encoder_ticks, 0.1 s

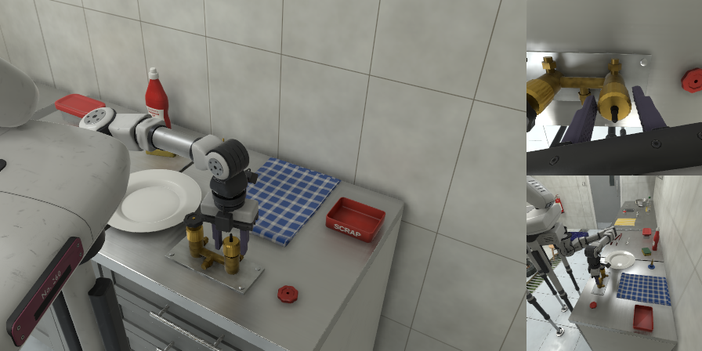R joints -13 98 74 129 73 97 67, 456 -284 82, 0 0 -100, -10 -100 0, 47. Torso joints 579. Base. Camera -333 -499 841, 80 15 -57, 19 -98 1
1899,3164,2888,3515,2883,3151,2816,47,579,0,0,2048

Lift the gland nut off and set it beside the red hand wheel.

1901,3161,2885,3515,2883,3156,3107,47,579,0,0,2048
